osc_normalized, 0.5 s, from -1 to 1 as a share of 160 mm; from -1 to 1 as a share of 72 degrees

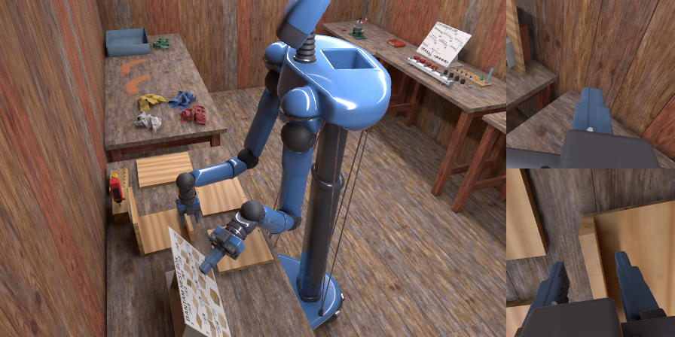R 484 35 119, 0 0 -100, 97 25 0, 50. L 398 560 442, 67 69 -27, 72 -70 0, 0. Base. Camera 343 1250 1300, -9 -80 -60, -99 10 2

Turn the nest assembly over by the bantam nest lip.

[0.008, -0.004, -0.230, 0.003, 0.000, 0.004, -0.06, 0.000, 0.000, 0.000, 0.000, 0.000, 0.000, 1.00, 0.000, 0.000, 0.000]
